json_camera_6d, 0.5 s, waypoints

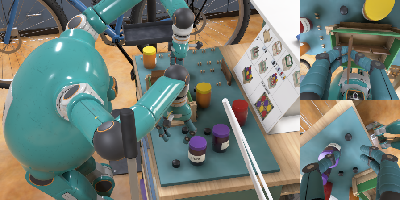R 84 118 1357, 4 78 62, -92 -21 32, 45, tips 0 -31 145, 12 31 146, -12 31 147. L 99 -109 1603, -6 71 71, 13 71 -70, 0, tips 0 8 145, 12 -8 146, -12 -8 147. Base. Camera 1935, -4 -79 -62
{"right": {"position": [0.084, 0.118, 1.357], "rotation": [-0.384, 0.588, -0.712, -0.923, -0.211, 0.323], "gripper": 0.045, "thumb": [0.000, -0.031, 0.145], "index": [0.012, 0.031, 0.146], "middle": [-0.012, 0.031, 0.147]}, "left": {"position": [0.099, -0.109, 1.603], "rotation": [0.990, -0.048, 0.132, 0.126, 0.706, -0.696], "gripper": 0.000, "thumb": [0.000, 0.008, 0.145], "index": [0.012, -0.008, 0.146], "middle": [-0.012, -0.008, 0.147]}, "base": [0.000, 0.000, 0.000]}

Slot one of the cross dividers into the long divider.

{"right": {"position": [0.086, 0.164, 1.369], "rotation": [-0.380, 0.582, -0.719, -0.924, -0.206, 0.322], "gripper": 0.045, "thumb": [0.000, -0.032, 0.145], "index": [0.012, 0.031, 0.146], "middle": [-0.012, 0.031, 0.146]}, "left": {"position": [0.099, -0.108, 1.604], "rotation": [0.990, -0.045, 0.131, 0.124, 0.705, -0.698], "gripper": 0.000, "thumb": [0.000, -0.020, 0.128], "index": [0.012, 0.013, 0.135], "middle": [-0.012, 0.015, 0.135]}, "base": [0.000, 0.000, 0.000]}
